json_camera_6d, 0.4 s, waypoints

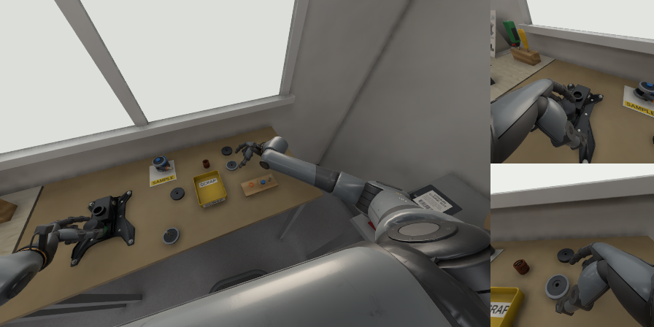R -26 -26 797, -63 60 50, -15 -72 68, 51, tips 17 0 124, 28 92 125, 6 44 74, -13 40 67. L -495 204 525, 31 13 94, 91 24 -33, 43, tips 17 -5 124, 27 -87 125, 6 -44 75, -13 -40 67. Base. Camera 663, 0 -62 -78
{"right": {"position": [-0.026, -0.026, 0.797], "rotation": [-0.764, -0.352, -0.541, -0.149, -0.720, 0.678], "gripper": 0.051, "thumb": [0.017, 0.000, 0.124], "index": [0.028, 0.092, 0.125], "middle": [0.006, 0.044, 0.074], "ring": [-0.013, 0.040, 0.067]}, "left": {"position": [-0.495, 0.204, 0.525], "rotation": [0.273, -0.961, 0.041, 0.912, 0.245, -0.330], "gripper": 0.043, "thumb": [0.017, -0.005, 0.124], "index": [0.027, -0.087, 0.125], "middle": [0.006, -0.044, 0.075], "ring": [-0.013, -0.040, 0.067]}, "base": [0.000, 0.000, 0.000]}

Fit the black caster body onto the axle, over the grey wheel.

{"right": {"position": [-0.026, -0.026, 0.797], "rotation": [-0.764, -0.352, -0.541, -0.148, -0.720, 0.678], "gripper": 0.052, "thumb": [0.017, 0.000, 0.124], "index": [0.028, 0.092, 0.125], "middle": [0.006, 0.044, 0.074], "ring": [-0.013, 0.040, 0.067]}, "left": {"position": [-0.594, 0.231, 0.493], "rotation": [-0.028, -0.996, 0.079, 0.996, -0.035, -0.084], "gripper": 0.043, "thumb": [0.017, -0.005, 0.124], "index": [0.027, -0.087, 0.125], "middle": [0.006, -0.044, 0.075], "ring": [-0.013, -0.041, 0.067]}, "base": [0.000, 0.000, 0.000]}
